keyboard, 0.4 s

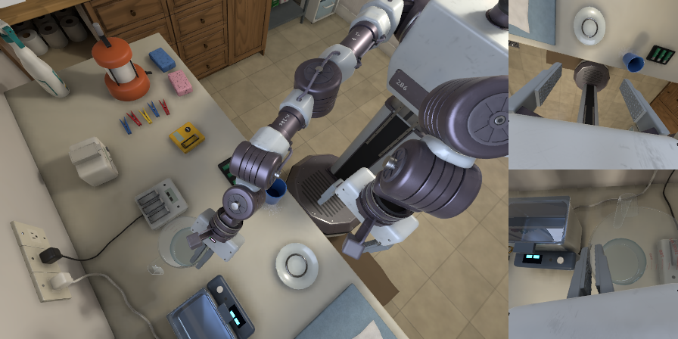R -93 644 38, -49 71 -51, -77 -7 63, 8. L 212 470 106, 0 100 0, -60 0 80, 104. Camera 760, 7 91 41, 100 -7 0

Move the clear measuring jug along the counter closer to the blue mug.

R> d9 r12 w5 x8 L> s1
